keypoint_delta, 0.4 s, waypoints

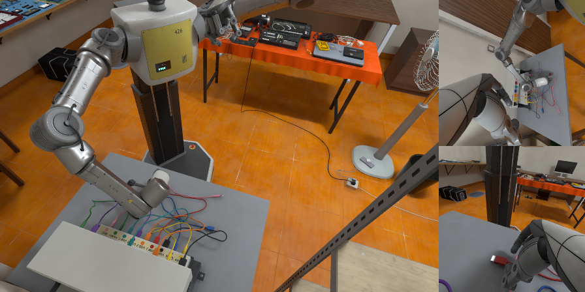R -246 898 537, -43 90 10, 30 3 95, 12, tips 16 31 123, 18 70 124, 6 47 80, -11 44 71. L 37 357 721, 31 86 -40, 87 -8 49, 16, tips 16 -28 122, 17 -74 123, 7 -47 80, -11 -44 71. Base. Camera 923, 3 76 65, 100 -4 0

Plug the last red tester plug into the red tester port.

R488524504498499494500499503t500499499i500500500m500500500r500500500 L500500500504500502496500498t500501500i500500500m500500500r500500499
